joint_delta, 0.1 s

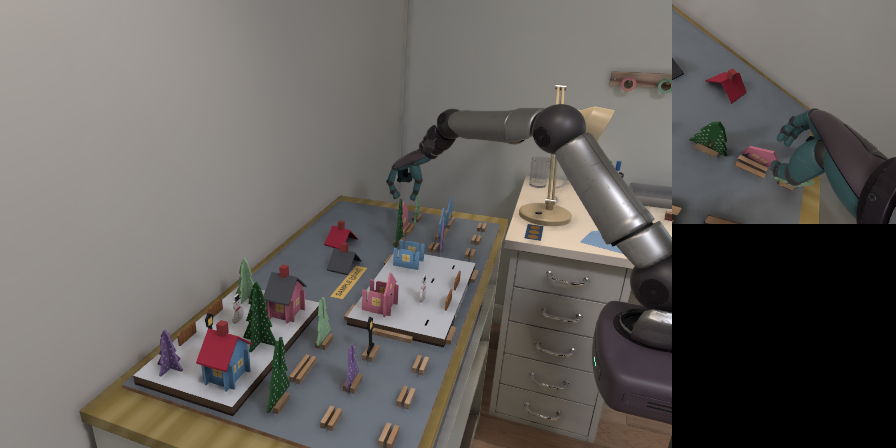R joints 27 46 -18 55 41 53 -50, 659 -336 114, 0 0 -100, 100 -6 0, 31, tips 15 24 124, 24 70 125, 7 70 125, -10 40 66, -21 39 60. Torso joints 542. Base. Camera 282 1044 631, 36 -85 -39, -92 -39 0

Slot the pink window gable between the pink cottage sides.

R499500502508501492496498t500503500i500498500m500497500r500500500l500500500
